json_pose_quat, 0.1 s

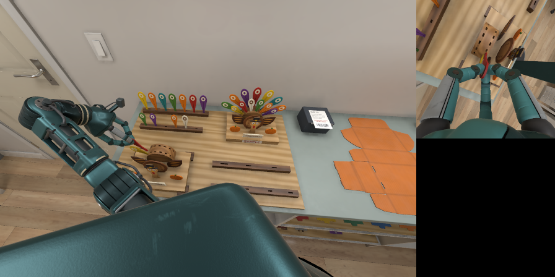R -118 486 169, 44 -14 -88, -35 -94 -3, 0, tips 0 -11 152, 5 3 151, -5 3 151. Base. Head 73 54. Camera 51 71 657, 17 57 -80, 96 -29 0
{"arm": {"position": [-0.118, 0.486, 0.169], "rotation": [0.031, 0.954, -0.177, 0.238], "gripper": 0.000, "thumb": [0.000, -0.011, 0.152], "index": [0.005, 0.003, 0.151], "middle": [-0.005, 0.003, 0.151]}, "base": [0.000, 0.000, 0.000], "head": [1.280, 0.935]}

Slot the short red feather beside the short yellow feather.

{"arm": {"position": [-0.112, 0.483, 0.163], "gripper": 0.042, "thumb": [0.000, 0.022, 0.128], "index": [-0.030, -0.020, 0.113], "middle": [0.026, -0.017, 0.121]}}
